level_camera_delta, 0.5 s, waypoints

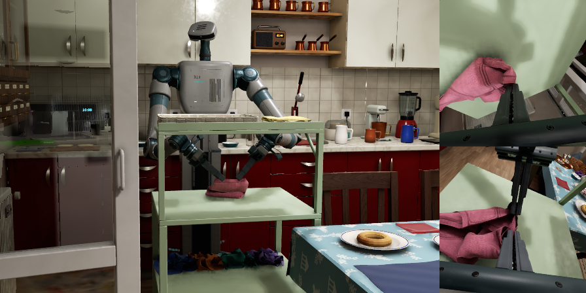R 11 404 2181, 76 65 -3, 20 -27 -94, 3. L 88 404 2197, -62 71 -32, 18 -27 -95, 3. Base. Camera 1301, 0 12 99, 100 -1 0

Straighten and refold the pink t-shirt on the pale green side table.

R512537444517501504498 L511538444517500503497 B500500500
